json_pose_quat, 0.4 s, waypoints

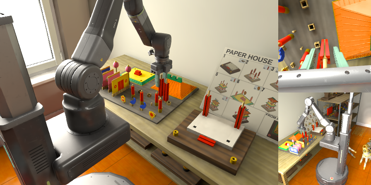R 531 23 102, 0 0 -100, 100 -8 0, 42. Base. Camera -261 -605 651, 61 61 -52, 70 -72 -2
{"arm": {"position": [0.531, 0.023, 0.102], "rotation": [0.001, 0.736, 0.676, -0.001], "gripper": 0.042}, "base": [0.000, 0.000, 0.000]}

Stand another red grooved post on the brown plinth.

{"arm": {"position": [0.532, 0.024, 0.102], "gripper": 0.014}}
